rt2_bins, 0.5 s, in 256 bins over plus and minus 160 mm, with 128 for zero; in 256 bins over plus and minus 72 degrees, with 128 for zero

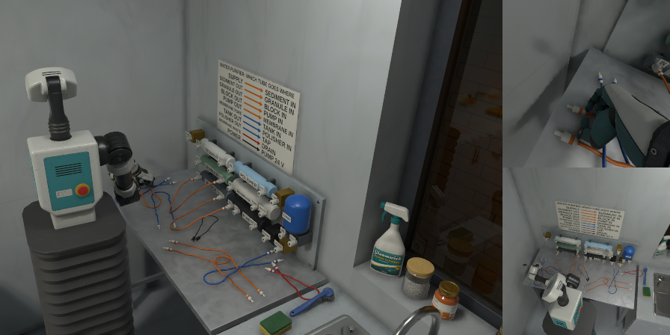R 549 -430 818, 29 1 -96, 4 -100 0, 6, tips 17 32 107, 18 62 108, 6 43 74, -10 40 66, -21 39 60. Base. Camera -1529 145 1970, 78 -45 -44, -49 -87 5

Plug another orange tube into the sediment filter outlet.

0 128 128 128 128 128 128 254 128 132 128 129 120 128 128 128 128 128 128 128 128 128 128 128 128 128
